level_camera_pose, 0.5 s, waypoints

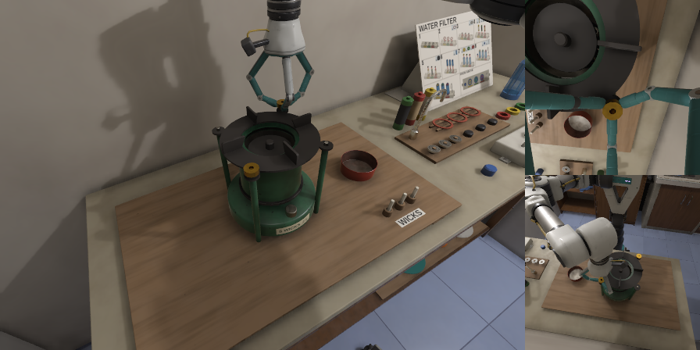R 33 319 536, 0 100 0, -10 0 99, 20, tips 0 -17 166, 15 8 167, -14 7 166. Camera 1322, -3 69 72, 100 5 0
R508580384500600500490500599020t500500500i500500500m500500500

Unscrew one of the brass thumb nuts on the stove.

R508579384500600500415500553005t500511494i486491492m515494492
